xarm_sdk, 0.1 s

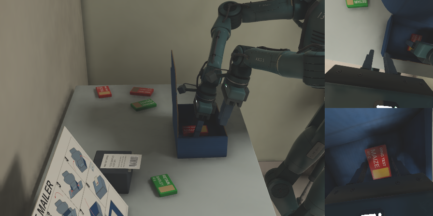R 502 3 19, 24 -3 -97, 0 -100 3, 69. L 437 191 159, 26 -1 -96, -1 -100 0, 29. Base. Camera 650 1466 850, -2 -89 -45, -100 3 -1
right.set_servo_cartesian([502.4, 3.0, 19.3, 178.2, -13.9, 0.4])
right.set_gripper_position(537)
left.set_servo_cartesian([437.2, 190.7, 158.9, 179.8, -15.3, -0.5])
left.set_gripper_position(220)
base.move(0.0, 0.0, 0.0)

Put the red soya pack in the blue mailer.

right.set_servo_cartesian([502.4, 3.0, 20.2, 178.2, -13.9, 0.4])
left.set_servo_cartesian([437.1, 190.6, 159.0, 179.8, -15.3, -0.5])
base.move(0.0, 0.1, 0.0)
